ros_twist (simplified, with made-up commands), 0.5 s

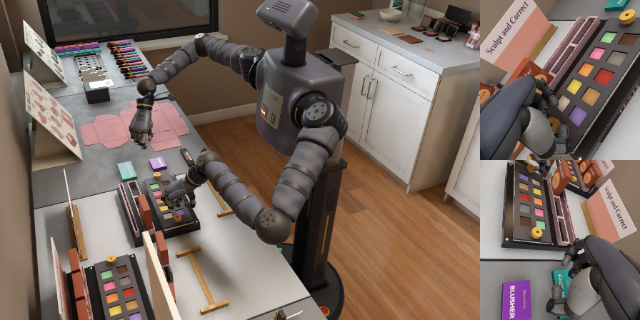R 470 -328 121, -1 -1 -100, 54 84 -1, 19, tips 17 23 106, 17 71 108, 6 43 74, -10 41 66, -21 39 60. L 453 20 76, -1 0 -100, -90 44 0, 19, tips 17 -23 107, 17 -71 108, 6 -43 74, -10 -40 66, -21 -39 59. Base. Camera 726 1104 1019, -34 -75 -56, -91 41 1

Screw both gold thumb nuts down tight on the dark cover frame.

right_twist: {linear: {x: 0.000, y: 0.070, z: -0.023}, angular: {x: 0.00, y: 0.01, z: 1.13}}
right_gripper: {position: 0.019}
right_thumb: {thumb_x: 0.000, thumb_y: 0.000, thumb_z: 0.000}
right_index: {index_x: 0.000, index_y: 0.000, index_z: 0.000}
right_middle: {middle_x: 0.000, middle_y: 0.000, middle_z: 0.000}
right_ring: {ring_x: 0.000, ring_y: 0.000, ring_z: 0.000}
right_little: {little_x: 0.000, little_y: 0.000, little_z: 0.000}
left_twist: {linear: {x: 0.033, y: 0.055, z: -0.042}, angular: {x: 0.01, y: -0.02, z: 0.87}}
left_gripper: {position: 0.019}
left_thumb: {thumb_x: 0.000, thumb_y: 0.000, thumb_z: 0.000}
left_index: {index_x: 0.000, index_y: 0.000, index_z: 0.000}
left_middle: {middle_x: 0.000, middle_y: 0.000, middle_z: 0.000}
left_ring: {ring_x: 0.000, ring_y: 0.000, ring_z: 0.000}
left_little: {little_x: 0.000, little_y: 0.000, little_z: 0.000}
cmd_vel: {linear: {x: 0.000, y: 0.000}, angular: {z: 0.000}}
